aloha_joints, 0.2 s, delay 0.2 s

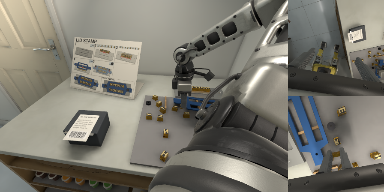R joints 18 130 -53 117 -66 59 -28, 202 -521 937, -14 -5 -99, -37 93 1, 21. L joints 150 -12 -130 45 -16 106 -135, 402 -42 1276, 0 0 -100, 0 -100 0, 110. Torso joints 389. Base. Head -55 35. Camera 91 -72 1279, 47 -67 -58, -82 -58 0
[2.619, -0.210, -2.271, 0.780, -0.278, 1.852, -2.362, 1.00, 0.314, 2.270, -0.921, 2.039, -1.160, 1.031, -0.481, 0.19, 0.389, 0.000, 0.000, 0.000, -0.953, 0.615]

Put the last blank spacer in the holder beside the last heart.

[2.620, -0.210, -2.271, 0.780, -0.279, 1.853, -2.362, 1.00, 0.393, 2.179, -1.089, 1.659, -1.101, 1.098, -0.895, 0.11, 0.389, 0.000, 0.000, 0.000, -0.953, 0.615]
